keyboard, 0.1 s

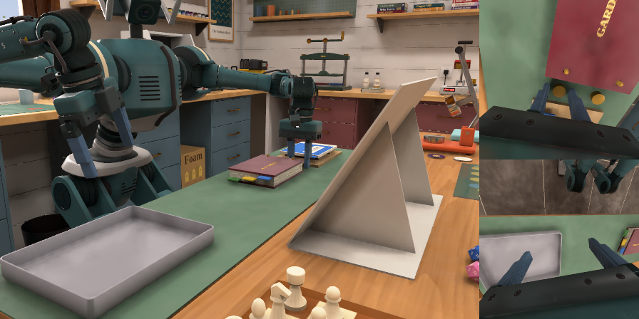R -224 155 679, 20 96 20, 26 -25 93, 110. L 170 274 1101, 1 100 1, -85 0 52, 36. Base. Camera 291, 0 23 97, 100 -1 0

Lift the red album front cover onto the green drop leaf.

R> d9 f3 w7 q4 l1
